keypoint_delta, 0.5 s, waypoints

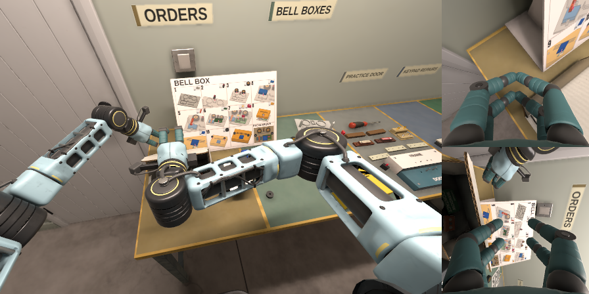R -127 336 350, -18 27 94, -5 -96 27, 38, tips 18 -27 131, 19 28 131, -19 27 131, -19 -27 131. L -267 488 514, 23 85 48, 90 0 -44, 0, tips 18 7 129, 19 -5 128, -19 -6 129, -19 6 129. Base. Head -10 46. Camera 1452, 0 72 70, 100 0 0

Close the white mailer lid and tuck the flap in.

R500509494502497503503488502t501499501i500500500m500500500r500498500 L539506513505503493498502498t500490495i500516492m500518490r500482490
